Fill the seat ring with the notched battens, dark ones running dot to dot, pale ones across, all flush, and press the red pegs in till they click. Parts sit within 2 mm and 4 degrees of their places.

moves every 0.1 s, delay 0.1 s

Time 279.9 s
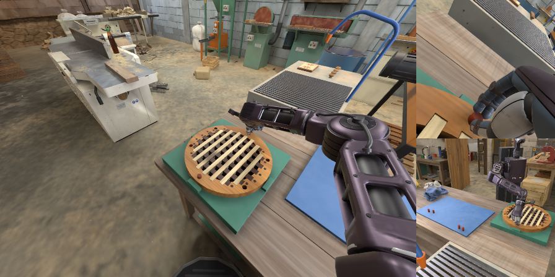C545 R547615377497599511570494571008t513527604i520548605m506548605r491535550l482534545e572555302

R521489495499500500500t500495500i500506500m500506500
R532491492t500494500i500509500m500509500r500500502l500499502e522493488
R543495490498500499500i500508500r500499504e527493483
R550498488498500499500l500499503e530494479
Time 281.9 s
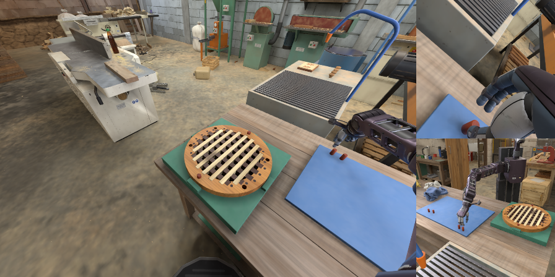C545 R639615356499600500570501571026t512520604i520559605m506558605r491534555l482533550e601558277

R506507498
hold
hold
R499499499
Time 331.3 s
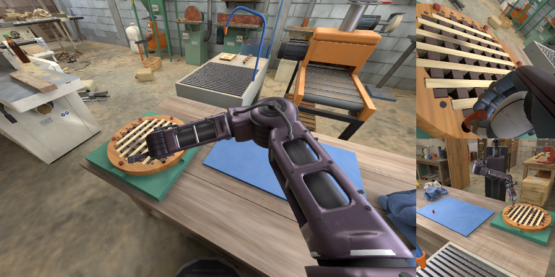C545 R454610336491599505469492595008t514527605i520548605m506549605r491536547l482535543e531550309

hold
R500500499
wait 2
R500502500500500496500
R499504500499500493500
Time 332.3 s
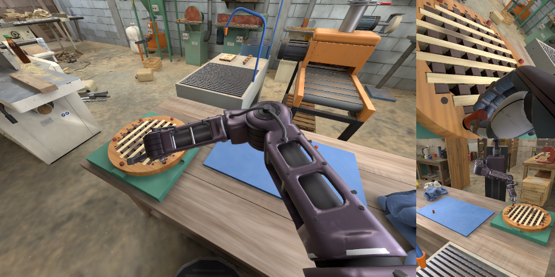C545 R455611336498600504468495595008t513527605i520548605m506549605r491536547l482535543e530552309

R500504499e502511501
R500507499e501513500
Re501510500
hold
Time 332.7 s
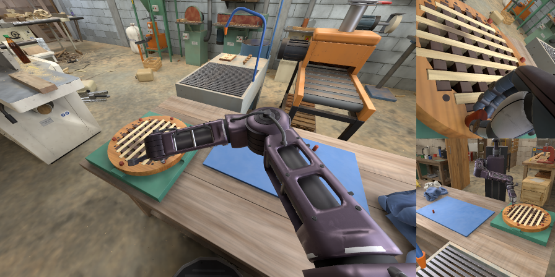C545 R455614336497600504468495595008t513527605i520548605m506549605r491536547l482535543e530556309

Rt501513496
hold
hold
R499502499t502519493i497487495m499494497
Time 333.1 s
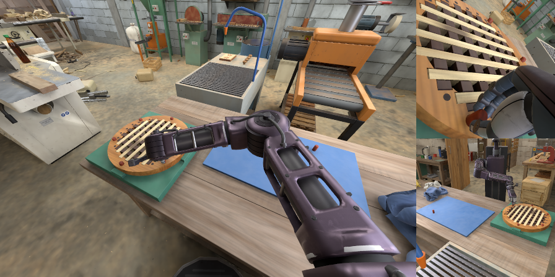C545 R455614336497600504468495595008t513527605i520548605m506549605r491536547l482535543e530557309

R498504499t503524491i497485494m499492496e499509500
R498507499m499491496e500513499
R500507500t504524490e501515499
R500505500i496485493
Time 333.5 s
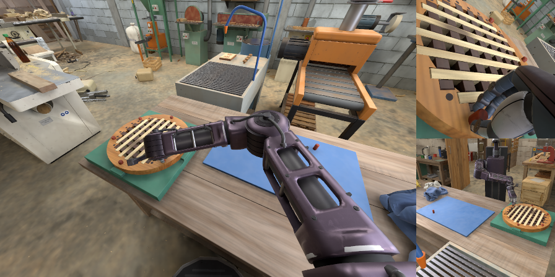C545 R454614336497600504468495595007t512529604i521547606m505548605r491536547l482535543e530560309

hold
hold
hold
Rt504516494i494489495m500493496
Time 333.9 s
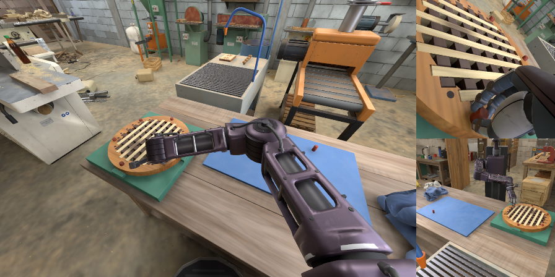C545 R454616336497600505468495595004t511530604i523545605m504549605r491536547l482535543e530562309

Rt501505499i498497499m500497499
Rt500499500i501501500m500501500
Rt501497500i502503500m500503500
Rt501495500i501505500m500505500
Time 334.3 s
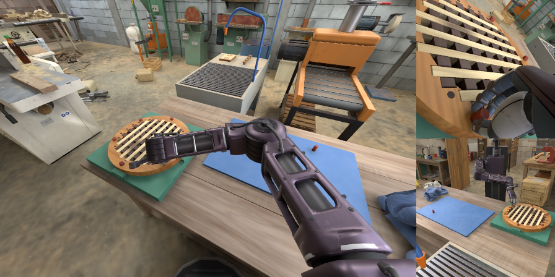C545 R454617336497600504468495595008t511528604i523547605m504550605r491536547l482535543e530562309

Rt501493500i500510500m501507500r500498502l500499503
Rt502493500i498508500m501504500r500499503
Rt502493500i497505500r500498505l500498505
R499498499i497501500r500500504l500500503
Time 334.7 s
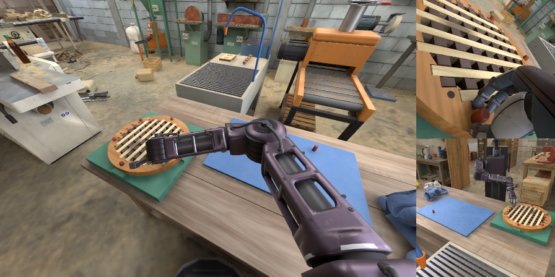C545 R454617336497600504468495595022t512522604i523556605m505556605r492535550l482534545e531562309

R500491499t500501500r500500502l500500502e501489501
R500484499r500500502l501500501e501485501
R500483500t499503500e499485501
R498487503r500500502l500500501e499493500
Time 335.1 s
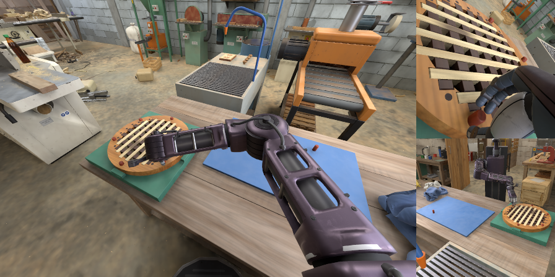C545 R454613336497600504468495595023t513521604i520556605m505556605r492534553l482533548e531558309

R497494506l500500501e498500500
R497496508r500500501e497503500
R498501507e498506499
R498501506
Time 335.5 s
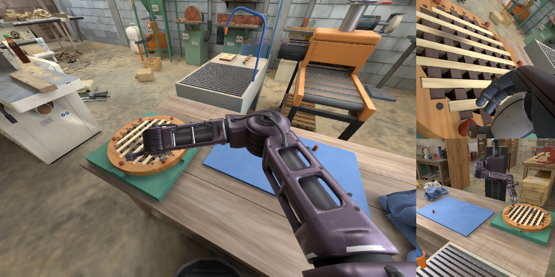C545 R454609338497600504468495595022t512522604i520556605m505556605r492534555l482533549e530557309

R498503502
R499507499
R500507499
R500508500
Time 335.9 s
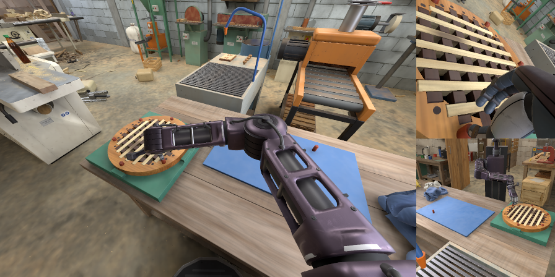C545 R453612340497600504468495595022t512522604i520556605m505556605r492534555l482533549e530560309

R500510500
R500511501t500501501e502513499
R500514501e500515499
R501516501e500516499
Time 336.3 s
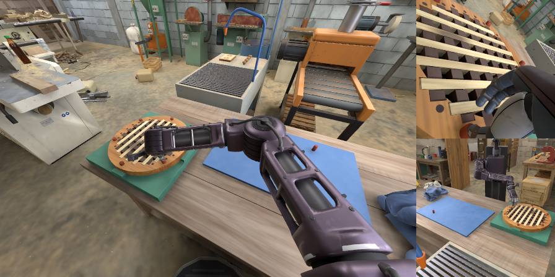C545 R453613340497600504468495595022t512522604i520556605m505556605r492534555l482533549e529563310

R500513501t500501501e500511499
R500512501e500509499
R500507502
R500502502
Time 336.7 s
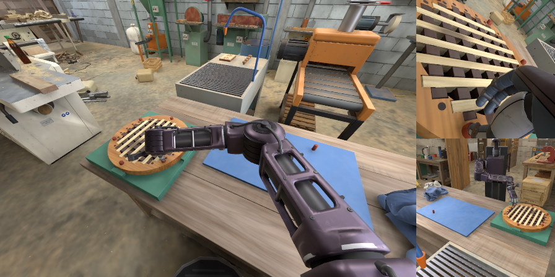C545 R453613340497600504468495595021t512523605i520556605m505556605r492534555l482533549e529564310

R500501502
hold
hold
Rt500501499
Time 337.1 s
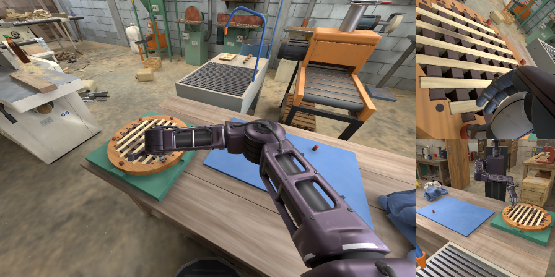C545 R453613340497600504468495595022t513521605i520556605m505556605r492534555l482533549e530563309

hold
R500500499
R499497499500500500500t500502499
R500496497
R501496494e501492501
R503499492t500499500e503492501
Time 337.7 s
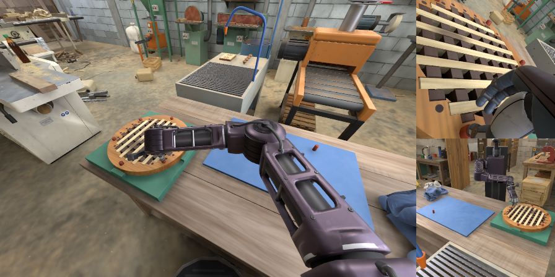C545 R453612339497600504468495595021t513523604i520556605m505556605r492534555l482533549e530562309

R503501491e502490501
R503504493e502493501
R502508495e500496500
R501509498t500503500i500496500m500495500e498499500
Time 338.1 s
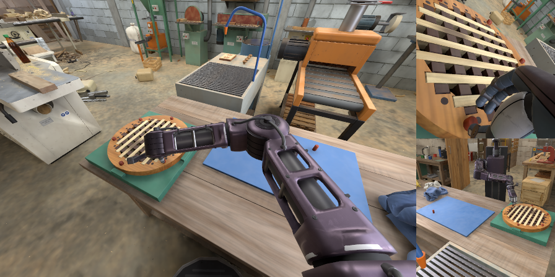C545 R454612336497600504468495595022t513522604i520556605m505556605r492534555l482533549e531558309

R499508499
R499507499t500503500i500496500m500495500
Rt500503500i500496500m500495500
Ri500496500m500495500
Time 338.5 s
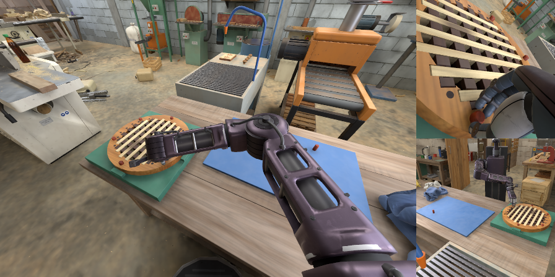C545 R455616336497600504468495595014t513525604i520552605m505551605r492534555l482533549e531560309

R500500499t500498500i500495500m500495500
Ri500495500m500500499
Rt500503500i499499500m500499499
Rt500507499i499498499m500497499r500500498l501500499
R500499498m500497499l500500498
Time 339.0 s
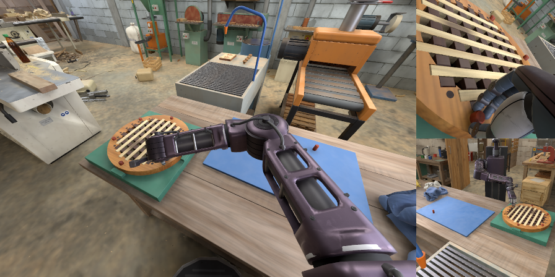C545 R455616336497600504468495595010t513526604i520549606m505548606r492534554l482533549e531560309

R499498499t500505499m500496499r500500498
R499497499t500503500r500500498l500500498
R499496499r500500498
Rt501504499
Rt501505498
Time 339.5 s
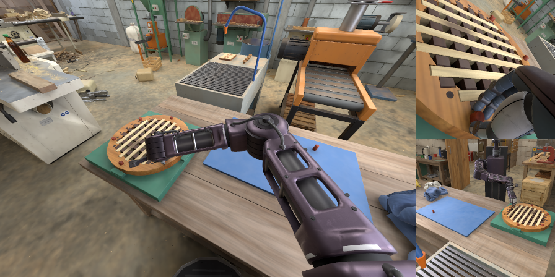C545 R455615336497600504468495595010t513526605i520549606m505548606r492534551l482533547e531559309

Rt501506498r500501499l500501499
Ri499497499m500496498
Rt500503499i499498499m500497498
Rt500501500i500499500m500499500l500499500
R500498499t500498500i500502500m500501500r500499501
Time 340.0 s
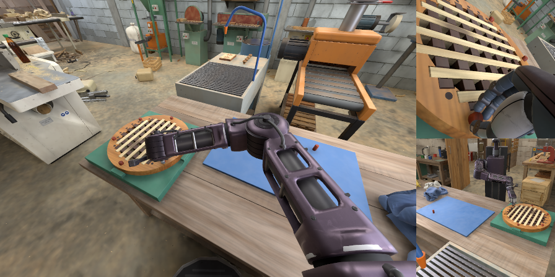C545 R454615336497600504468495595009t513527604i520548605m505547605r492535550l482534546e531559309

R504493500t500496500i500504500m500504500l500499501
R510489501500501500500t500494500i500506500m500506500e509485502
R523490503500503500500i500509500m500511500r500500502l501500501e519479501
R535494505500505500500m500508500l501500501e528484501
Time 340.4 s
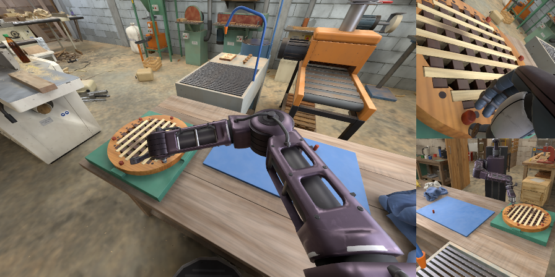C545 R459612337497600504470495595021t512521604i520555605m505554606r492534552l482533547e534554309

R548497507499507500500l501499502e540492499
R555499508499507500500i500501500m500501500r500500502l500500501e546494497
R558501508499507499500l500500502e546486494
R558500508500508499500r500500502e545482491
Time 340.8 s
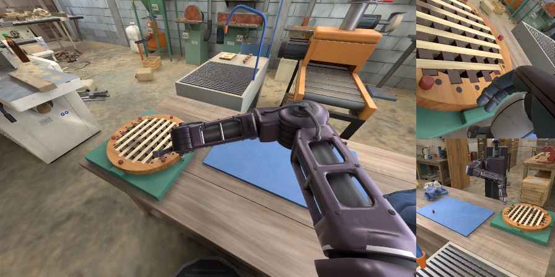C545 R479611340497600503479496598026t512520604i520559605m505559606r492534554l482533549e551550308

R557502508500508499500e543491489
R558500509500508499500e545495486
R559500509499508499500
R559501509499508499500
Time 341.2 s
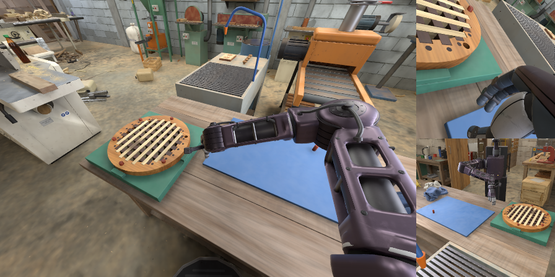C545 R502612343498600503489496599026t512520604i520559605m505559606r492534555l482533550e568548303

R557501509499508500500
R557501509500508500500
R557501508500508499500
R558501508500508499500
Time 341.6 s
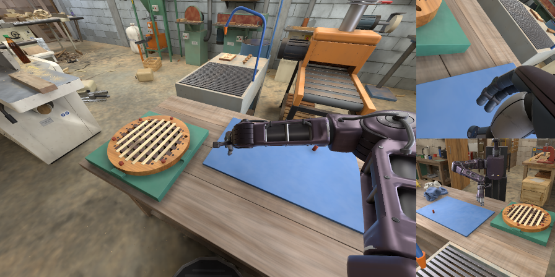C545 R525613347499600503500497600026t512520604i520559605m505559606r492534555l482533550e584549294

R558500509499508499500
R558501509499508499500
R558500509500508499500e524498475
R558501508500508500500
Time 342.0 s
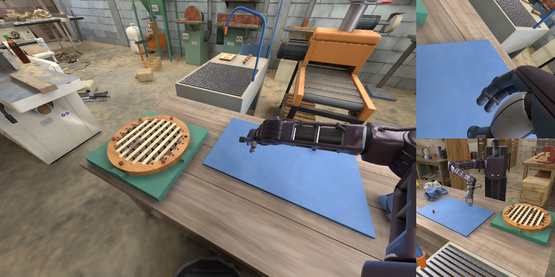C545 R548613350500600502511498599026t512520604i520559605m505559606r492534555l482533550e595550284

R557500508500508500500
R557501508499508500500
R558500509500508499500
R557500509500508499500e509500487
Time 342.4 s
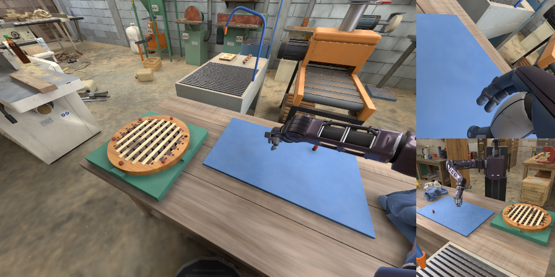C545 R571613354499600501521499598026t512520604i520559605m505559606r492534555l482533550e602551276

R558500509500508499500
R558500509500508500500
R557501509500508500500
R558501508500508500500
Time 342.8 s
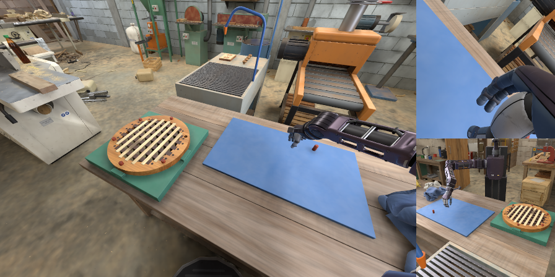C545 R594614358499600501532499595026t512520604i520559605m505559606r492534555l482533550e604552272

R557500508499508499500
R556500509500508499500e495503508
R550501508500507499500
R541502506500506499500
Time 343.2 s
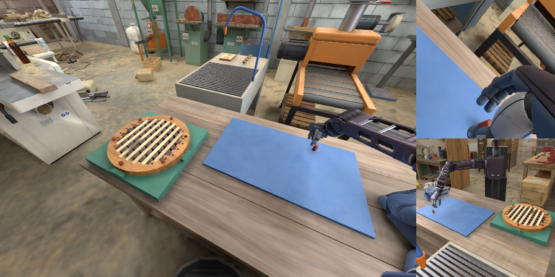C545 R616615361499600500541500591026t512520604i520559605m505559606r492534555l482533550e603553274

R528505504
R517509502500502500500
R507507501
R502503500
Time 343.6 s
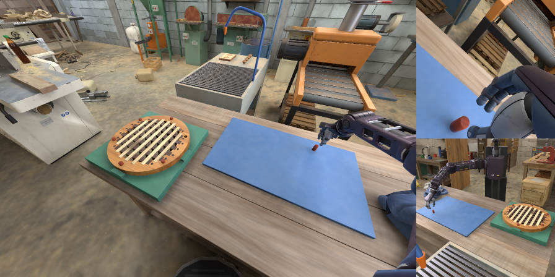C545 R624618362499600500544501590026t512520604i520559605m505559606r492534555l482533550e600557277

hold
R499499499500501499500
hold
hold
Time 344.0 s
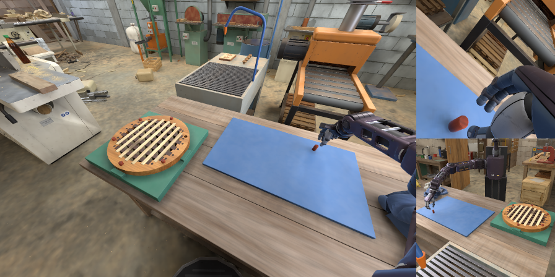C545 R625618362500600500545500589026t512520604i520559605m505559606r492534555l482533550e600557278

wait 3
R498498499
R497498499
hold
hold
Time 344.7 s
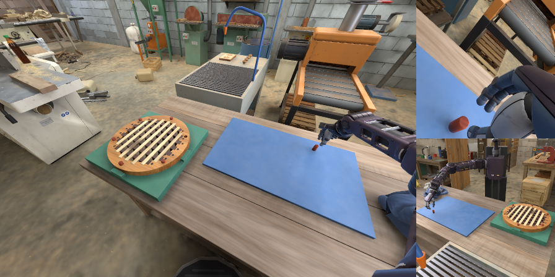C545 R624617362500600500545500589026t512520604i520559605m505559606r492534555l482533550e600556278

hold
R497505498
R494511498501500500500
R494514498
R497513499
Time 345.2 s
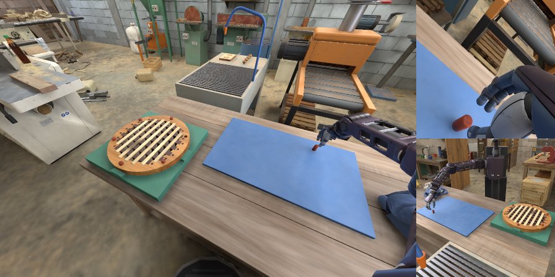C545 R623620362500600500545500589026t512520604i520559605m505559606r492534555l482533550e600558277

R499510499
R499507499t500504500i500495500m500494500
R498504499
Rt500504500i500495500m500494500
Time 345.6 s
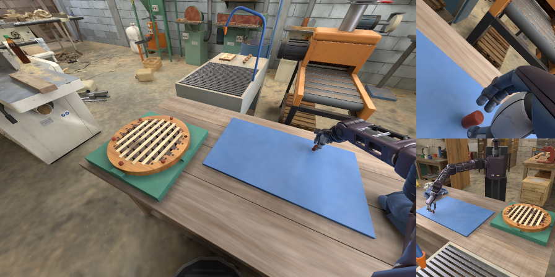C545 R623624362500600500545500589021t513522604i520556605m505556606r492534555l482533550e600560278

Rt500503500i500495500m500494499
Rt500503500i500495500m500494500
Rt500503500i500495500m500495500
Rt500499500i500495500m500495500
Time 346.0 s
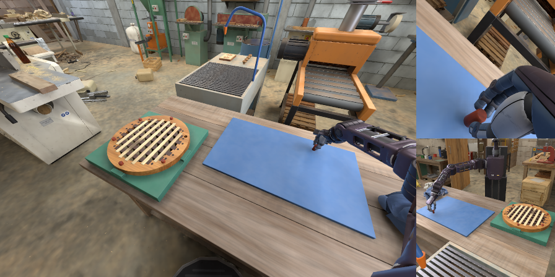C545 R623625362500600500545500589012t513525604i520550605m505549606r492534555l482533550e600560278

Rt500503499i500499499m500499499
Rt501509498i499498499m500498498r500500499l500500499
R499497499t501514496i499497498m500497497r500500497l501500498
R499494499i499495498m500495497
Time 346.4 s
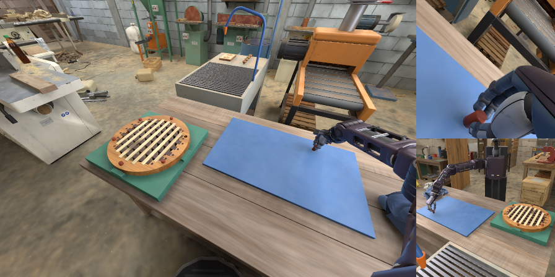C545 R623625362500600500545500589010t513526604i520550605m505548605r492534555l482533549e600560278

R499490499i499493498m500494498r500500498l501500498
R499487499r500500498l500500498
R499484499r500500498l500500498
R499482499m499494497r500500498l500500498
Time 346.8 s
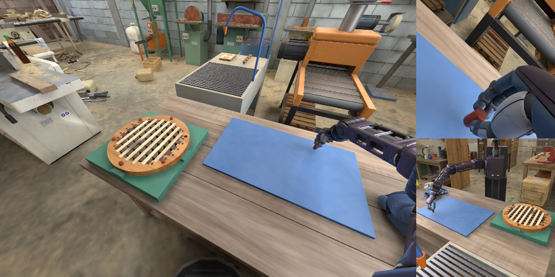C545 R623621362500600500545500589009t513527604i520549605m506548605r492534552l483533546e601558277

R499484499
R499488499r500500498l500501498
R499493499
hold
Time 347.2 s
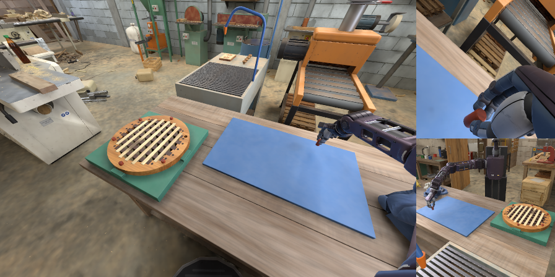C545 R623616362500600500545500589009t513527604i520549605m505547605r492534549l482533544e601556276

Rr500501498l500501499
hold
hold
R491497500500499500500
R482494501500498500500m500495498r499501499l500501500
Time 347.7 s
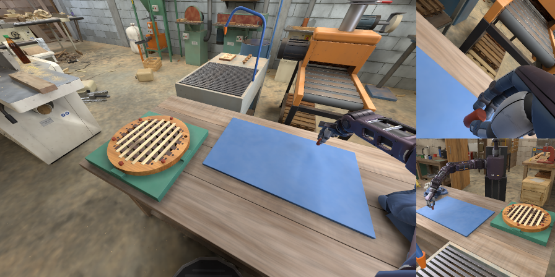C545 R623615362500600500545500589009t513527604i520549605m505547605r492535547l482534543e601556276

R470494501500497500500e500491498
R462496501500496500500e500491499
R451497502501495500500e499492501
R444497503501494500500e497494504
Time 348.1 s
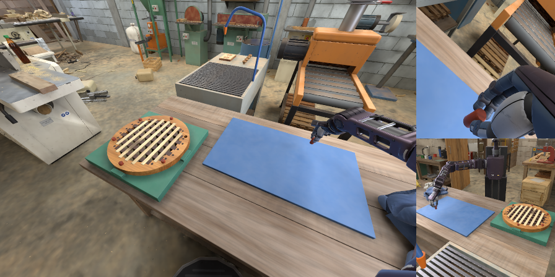C545 R611614363500600501541500591009t513527604i520549605m506547605r491536547l482535543e601552276

R440497503500494500500e494494507
R439496503500494501500e491494512
R440497503500494501500e489495514
R441497503501494501500e487496516
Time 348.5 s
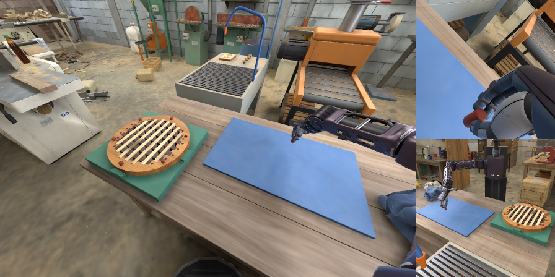C545 R588613365500600501534499594009t513527604i520549605m506547605r491536547l482535543e598550280

R440497503501494500500
R439497503500494500500
R440497503500494500500
R440497503500494501500e477496521
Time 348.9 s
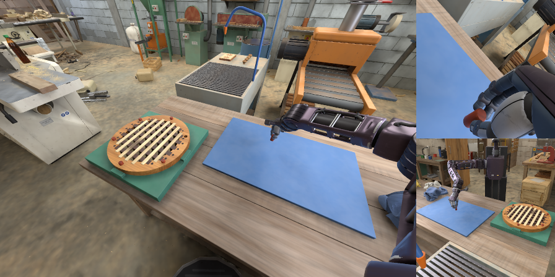C545 R565612366500600502526498597009t513527604i520549605m506547605r491536547l482535543e591549288

R441497503501494501500
R441497503501494501500t502511497r500501500
R440497503501494500500
R440497503500494500500e467498521
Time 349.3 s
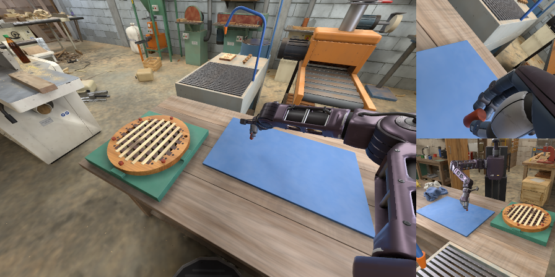C545 R542611368498600503518498598009t513527604i520549605m506547605r491536547l482535543e581548296

R440497503500494500500e463496521
R440497503500494501500
R440497503501494501500
R440497503501494501500
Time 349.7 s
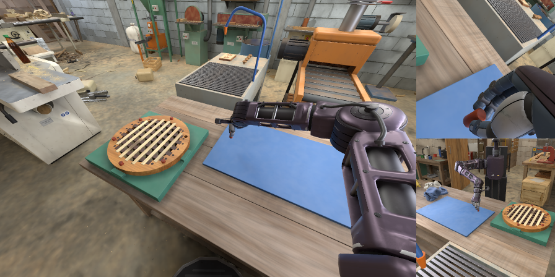C545 R519610369498600502510498599009t513527604i520549606m506547605r491536547l482535543e566548304

R441497502501494500500e458502513
R440497502501494500500e455502511
R441497503501494500500e452502509
R443497503501494500500
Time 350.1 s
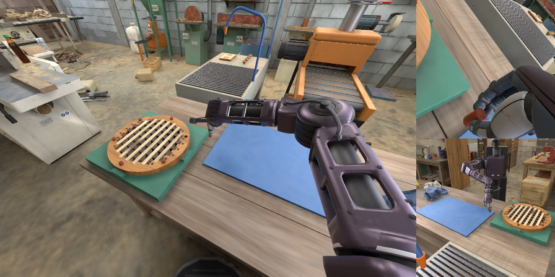C545 R496609371498600503502497600009t513527604i520549606m506547605r491536547l482535543e549549308

R448497502501494501500
R456499501501495501500
R468502501500497500500
R478503501500498500500
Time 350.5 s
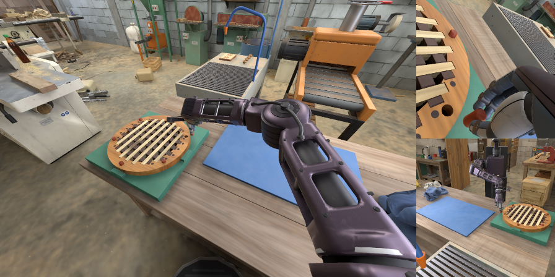C545 R477609372497600503495496600009t513527604i520549606m506547605r491536547l482535543e534552309

R488503500
hold
hold
hold
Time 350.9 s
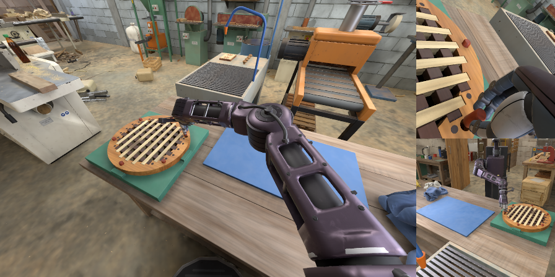C545 R473610372497600503494497600009t513527604i520549606m506547605r491536547l482535543e531553309

hold
hold
hold
R501500499
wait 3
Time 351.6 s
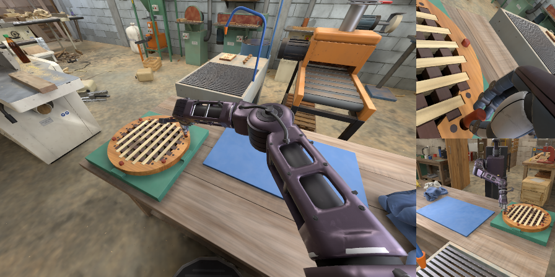C545 R473610372497600503494497600009t513527604i520549606m506547605r491536547l482535543e531553309

R499501500500500499500
R499503500
R499505499499500499500
R499505499
R499505499
